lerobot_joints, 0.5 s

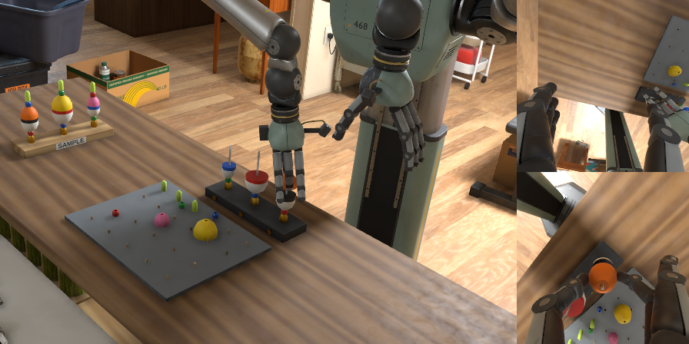R joints 97 24 -112 117 -63 2 145, 401 -52 137, -8 12 -99, 81 59 0, 38, tips 0 -29 145, 23 89 140, 0 27 146, -23 94 137. L joints 132 31 -125 104 -71 31 -112, 527 190 346, 0 0 -100, 0 -100 0, 126, tips 0 76 145, 23 -74 147, 0 -74 147, -23 -74 147. Torso joints 799. Base. Camera 1560 603 844, -75 -47 -46, -57 82 8
{"right_j1.pos": 97.2, "right_j2.pos": 24.4, "right_j3.pos": -112.1, "right_j4.pos": 117.2, "right_j5.pos": -63.2, "right_j6.pos": 1.7, "right_j7.pos": 144.7, "right_grip.pos": 30, "right_thumb_x.pos": 0.0, "right_thumb_y.pos": -29.0, "right_thumb_z.pos": 145.1, "right_index_x.pos": 23.0, "right_index_y.pos": 88.7, "right_index_z.pos": 140.2, "right_middle_x.pos": 0.0, "right_middle_y.pos": 27.1, "right_middle_z.pos": 146.2, "right_ring_x.pos": -23.0, "right_ring_y.pos": 93.5, "right_ring_z.pos": 136.8, "left_j1.pos": 131.8, "left_j2.pos": 30.6, "left_j3.pos": -124.7, "left_j4.pos": 103.8, "left_j5.pos": -71.0, "left_j6.pos": 31.5, "left_j7.pos": -112.5, "left_grip.pos": 100, "left_thumb_x.pos": 0.0, "left_thumb_y.pos": 75.7, "left_thumb_z.pos": 144.9, "left_index_x.pos": 23.0, "left_index_y.pos": -74.1, "left_index_z.pos": 146.5, "left_middle_x.pos": 0.0, "left_middle_y.pos": -74.1, "left_middle_z.pos": 146.5, "left_ring_x.pos": -23.0, "left_ring_y.pos": -74.0, "left_ring_z.pos": 146.5, "t1.pos": 798.7, "forward.pos": 0.0, "left.pos": 0.0, "turn_left.pos": 0.0}

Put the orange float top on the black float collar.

{"right_j1.pos": 94.7, "right_j2.pos": 24.0, "right_j3.pos": -113.3, "right_j4.pos": 115.8, "right_j5.pos": -62.0, "right_j6.pos": -0.8, "right_j7.pos": 143.3, "right_grip.pos": 19, "right_thumb_x.pos": 0.0, "right_thumb_y.pos": -24.2, "right_thumb_z.pos": 144.2, "right_index_x.pos": 23.0, "right_index_y.pos": 93.4, "right_index_z.pos": 136.4, "right_middle_x.pos": 0.0, "right_middle_y.pos": 20.5, "right_middle_z.pos": 144.7, "right_ring_x.pos": -23.0, "right_ring_y.pos": 93.2, "right_ring_z.pos": 137.2, "left_j1.pos": 131.8, "left_j2.pos": 30.6, "left_j3.pos": -124.7, "left_j4.pos": 103.8, "left_j5.pos": -71.0, "left_j6.pos": 31.5, "left_j7.pos": -112.5, "left_grip.pos": 100, "left_thumb_x.pos": 0.0, "left_thumb_y.pos": 75.7, "left_thumb_z.pos": 144.9, "left_index_x.pos": 23.0, "left_index_y.pos": -74.0, "left_index_z.pos": 146.5, "left_middle_x.pos": 0.0, "left_middle_y.pos": -74.0, "left_middle_z.pos": 146.5, "left_ring_x.pos": -23.0, "left_ring_y.pos": -74.0, "left_ring_z.pos": 146.5, "t1.pos": 798.7, "forward.pos": 0.0, "left.pos": 0.0, "turn_left.pos": 0.0}
